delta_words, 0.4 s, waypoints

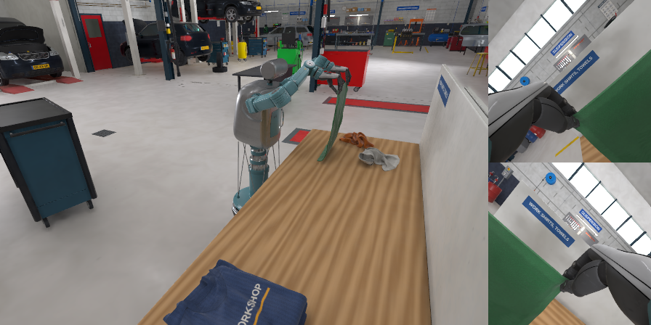R 534 360 1588, 42 88 -22, 78 -47 -41, 0, tips 13 37 125, 22 48 125, 4 49 126. L 659 360 1825, 41 89 -22, -78 46 41, 0, tips 15 -40 125, 22 -52 126, 5 -48 124. Base. Camera 1623, -1 45 89, 100 3 0

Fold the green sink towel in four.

R right 1 down 1 near 1t507542477i496474486m502486492 L down 1t506460478i496529485m500509494 B500500500
